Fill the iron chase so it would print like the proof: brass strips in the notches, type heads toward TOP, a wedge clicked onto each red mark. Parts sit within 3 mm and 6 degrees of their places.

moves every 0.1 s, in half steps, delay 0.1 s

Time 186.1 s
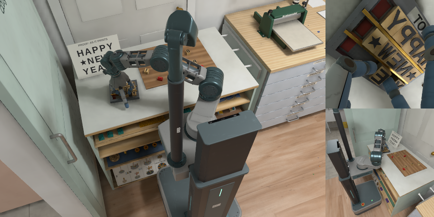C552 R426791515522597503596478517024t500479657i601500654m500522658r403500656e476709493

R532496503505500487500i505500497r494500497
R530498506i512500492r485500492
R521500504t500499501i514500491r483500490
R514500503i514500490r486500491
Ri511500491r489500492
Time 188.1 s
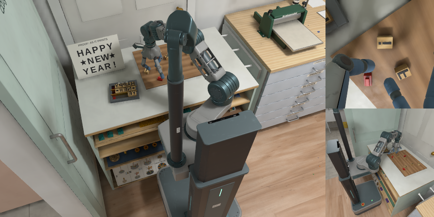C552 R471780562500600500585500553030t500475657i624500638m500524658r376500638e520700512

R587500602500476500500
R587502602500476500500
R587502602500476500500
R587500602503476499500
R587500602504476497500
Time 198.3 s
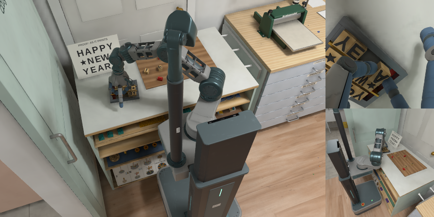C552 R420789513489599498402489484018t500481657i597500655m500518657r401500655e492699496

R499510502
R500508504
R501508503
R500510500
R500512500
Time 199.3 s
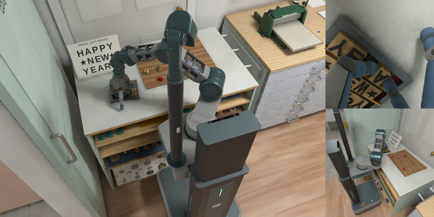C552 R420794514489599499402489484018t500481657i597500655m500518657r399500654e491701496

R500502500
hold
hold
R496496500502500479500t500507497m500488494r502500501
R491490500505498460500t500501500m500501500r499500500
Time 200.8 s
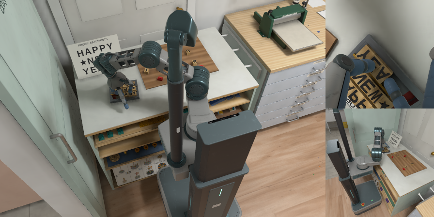C552 R427791515530595505406531484030t500476657i620500641m500525657r379500641e470703492

R494490499
R491482500
R505476507499500506500i501500499
R529474519498500513500i501500499r499500499e561484513
R566468538497500519500i501500499e606476520
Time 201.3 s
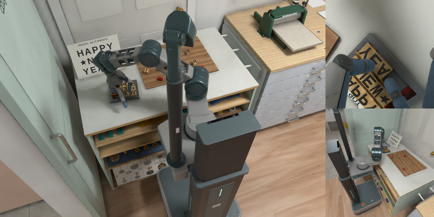C552 R428786517526596505405527484030t500476657i623500639m500525657r377500639e475700493

R590464552495498524500i501500499
R605472562493498528500
R612484566494498530500
R612494566495498524500
R612498566496498516500
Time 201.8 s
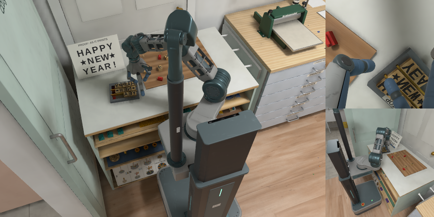C552 R455780532503600501402504481030t500476657i624500639m500525657r376500638e511690498

R611500568
R611500569499498502500
R611500568e560498515
R611500568500498500500e558504514
R611500568e553508515
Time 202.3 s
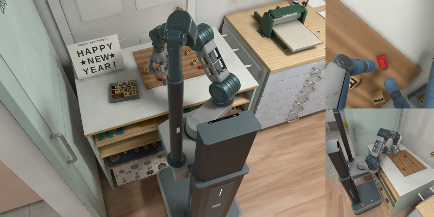C552 R484781550500600500402500479030t500476657i624500639m500525657r376500638e529688501

R610498567
R610500567501498498500
R610500567
R608502566500498500500
R604506564
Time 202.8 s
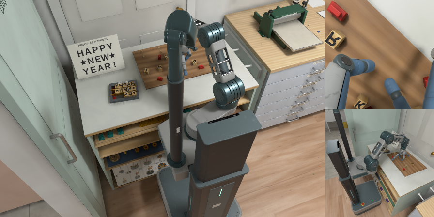C552 R513781568499600500403499477030t500476657i624500639m500525657r376500638e541690507

R591512555501498498500
R572518543
R550518530e518522518
R530516520
R514508507
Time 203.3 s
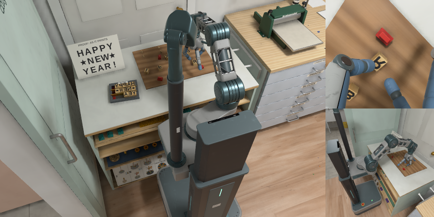C552 R530785578500600500403500476030t500476657i624500639m500525657r376500638e548695513

hold
hold
R502512496500502500500
R501524494
R501532494500502500500
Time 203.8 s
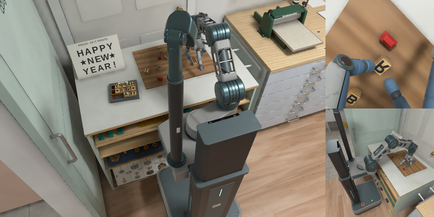C552 R531787578500600500403500477030t500476657i624500639m500525657r376500638e548696513

R500530496
R501522498
R500514500
hold
hold
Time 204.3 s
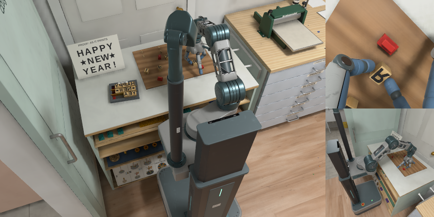C552 R531792578500600500403500478030t500476657i624500639m500525657r376500638e548697514

hold
Rt500505500m500496500
hold
Rt500505500m500496500
Rt500505500m500495500
Rt500502499m500497499
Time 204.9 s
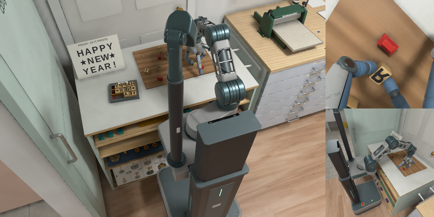C552 R531792578500600500403500478021t500481658i624500639m500521658r376500638e548697514

Rt500507496i498500502m500488494r502500502
Rt500512493i495500505m500480489r506500505
Rt500514492i493500506m500478487r507500506
Ri493500506m500478488r507500506
R500494500i493500506r507500505
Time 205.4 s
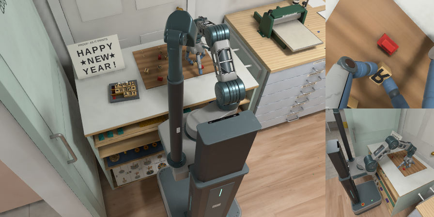C552 R531792578500600500403500478018t500482656i617500644m500519657r382500644e548697514

R500486500i493500505r507500505
R500468500r507500505
R496454498i496500503r507500505
R485458490t500513494i494500504r507500505
R465474480500502500500
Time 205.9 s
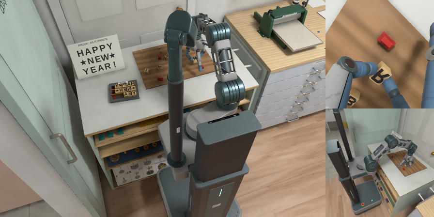C552 R530784577500600500402500478018t500482656i609500650m500519657r393500651e548694512

R433482464i498500501r501500501
R405482449i499500500r497500498
R387486436i499500500e457486469
R381494433498502499500i496500502r497500498e454492472
R380498432i495500503e452496476
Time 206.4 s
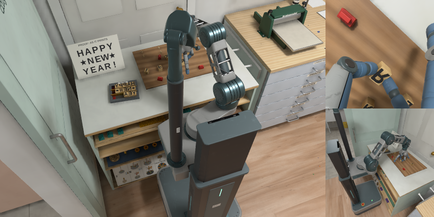C552 R506781563501600501402501479018t500482656i605500652m500519657r392500651e538689504

R377500433i494500503e446494482
R377500433499502502500e446496486
R379500434e445498488
R380500432i497500501e440504490
R380500432e438510489
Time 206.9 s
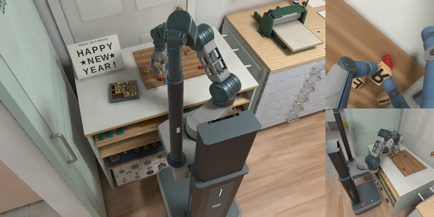C552 R473781546500600500402500481018t500482656i599500655m500519657r391500650e523689500

R380500432500502500500
R380500432
R377500433
R379500434499500502500
R380502435499502502500
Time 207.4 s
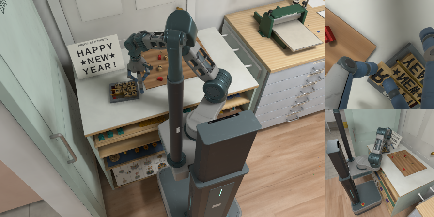C552 R441781528501600500402501482018t500482656i597500656m500519657r391500650e503693498

R385506435e416530489
R398516444e424534491
R420522455e437532491
R446522470
R466520483
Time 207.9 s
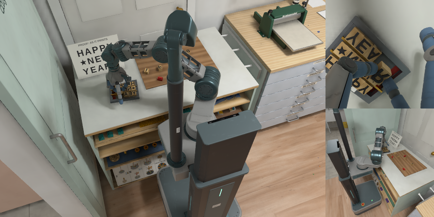C552 R417785514501600500401501483018t500482656i597500656m500519657r391500650e484701496

R486512493
hold
hold
R500498500
hold
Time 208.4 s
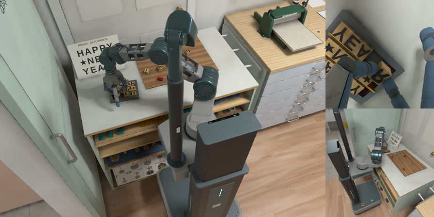C552 R415786513500600500402500483018t500482656i597500656m500519657r391500650e482701496

R500504500500502500500
R503512499
R503518499
R503518499
R502514501
R500508504
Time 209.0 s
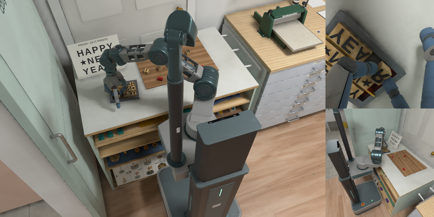C552 R416790513500600500401500484018t500482656i597500656m500519657r391500650e482703496

R500506504
R499508502
R500512500
R500514500
R501512498
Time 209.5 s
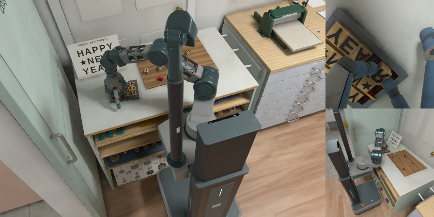C552 R415792514500600500401500484018t500482656i597500656m500519657r391500650e481704496

R501508498
R500504500
hold
hold
hold
R498498499501500494500t500507497m500489494
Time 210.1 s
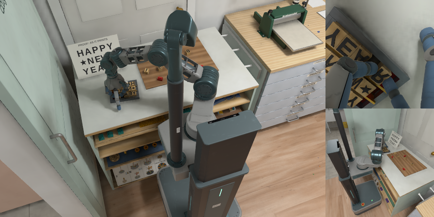C552 R415794513500600500401500484018t500482656i597500656m500519657r391500650e481704496

R496492500504500484500t500499500m500499500
R491488500506498470500t500498500m500502500
R492486498507498459500t500497500m500503500
R504490497505500464500
R518494496504500475500
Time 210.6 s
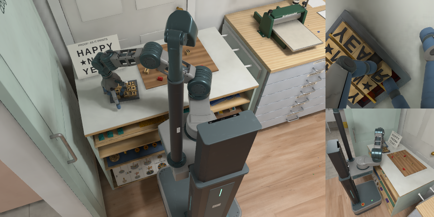C552 R415791514522597504404523483024t500479657i597500656m500522657r391500650e465707493

R532498503505500487500t500498500i510500495m500501500r494500496
R529500504t500498500i515500492m500501500r490500493
R521500504t500498500i515500491r490500492
R513498502i514500490m500501500r491500493
R506500501i513500491
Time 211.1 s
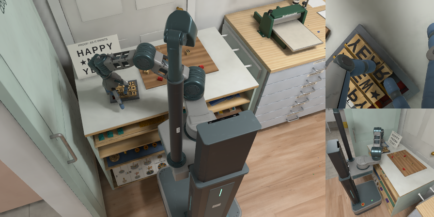C552 R421791514530595505406531484028t500477657i611500648m500524657r382500644e465704492

R502500501r496500496
R494490499i505500496
R489480499m500499500
R500476509500504504500i501500499
R519474525501508512500t500499500i501500499r499500499
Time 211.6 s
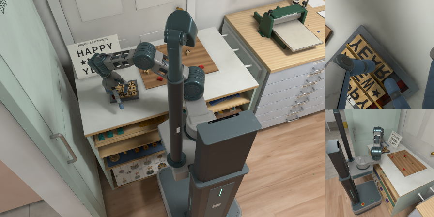C552 R420788514530595505406530484029t500476657i622500640m500525657r377500639e465703491

R542468555499514520500i501500499e587488535
R556464575498518526500t500499501i502500498e614488544
R568474588498522530500
R570484592498524530500i501500499
R571494594497524523500
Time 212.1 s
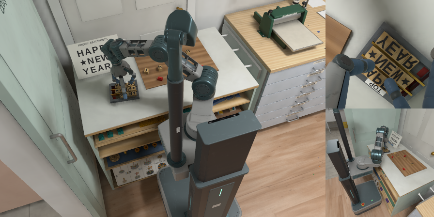C552 R432781531510599502401510499030t500475658i624500638m500524657r377500639e492699502

R570498596496524516500
R568502595497524510500
R567504590500524504500
R557512578500520500500
R544518563500516500500
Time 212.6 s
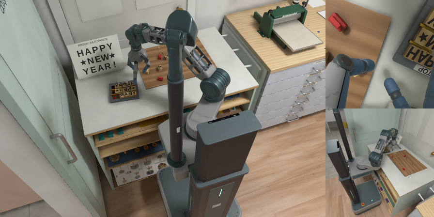C552 R450781555500600500402500520030t500475658i624500638m500524657r377500639e505699512

R532520543500512500500e514522521
R520516526500508500500e509518513
R508508511
hold
hold
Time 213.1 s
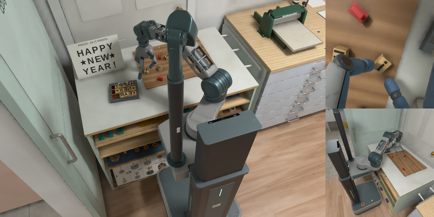C552 R456785564500600499404500528030t500475658i624500638m500524657r377500639e507702516

hold
R498510495502496501500
R496522491500494500500
R497530492500496500500
R498532495
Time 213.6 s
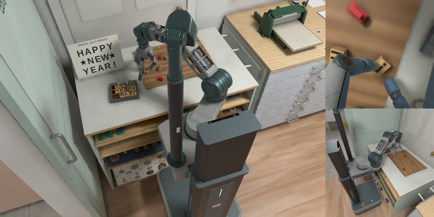C552 R456788563500600500403500525030t500475658i624500638m500524657r377500639e506703516

R499524497
R500512500
R500504500
hold
hold
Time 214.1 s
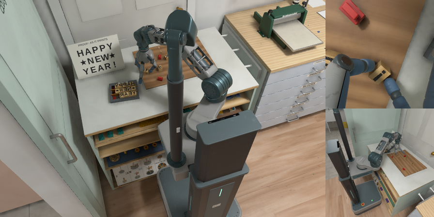C552 R455792562500600500403500525030t500475658i624500638m500524657r377500639e506704516

R500500500t500506500m500495500
hold
Rt500506499m500495500
Rt500506499m500495500
Rt500506497i499500501m500492496
Rt500510494i495500504m500484491r504500503
